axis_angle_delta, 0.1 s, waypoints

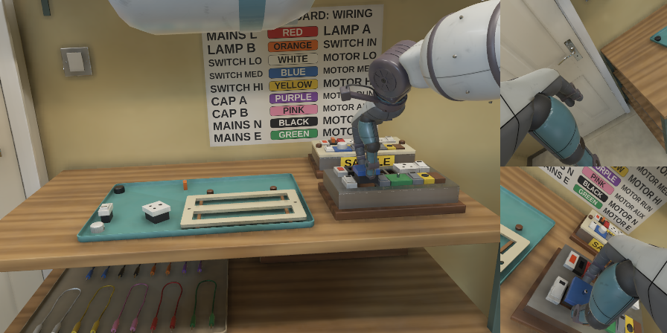R 662 -475 103, 0 -2 -100, 100 0 0, 24, tips 22 27 153, 22 88 155, 9 55 79. L 459 576 291, 0 0 -100, -100 0 0, 119, tips 21 14 152, 30 -130 154, 6 -130 154. Base. Camera -235 -196 396, 95 -2 -30, -3 -100 -4

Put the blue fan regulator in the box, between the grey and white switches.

right position: 0.0 0.1 -0.5; rotation: -0.92 0.13 0.36 0.3; gripper: 0.9; thumb: 0.2 1.6 -0.3; index: 0.2 -1.7 -0.3; middle: 0.0 0.0 0.0
left position: 0.0 0.0 0.0
base: 0.0 0.0 0.0
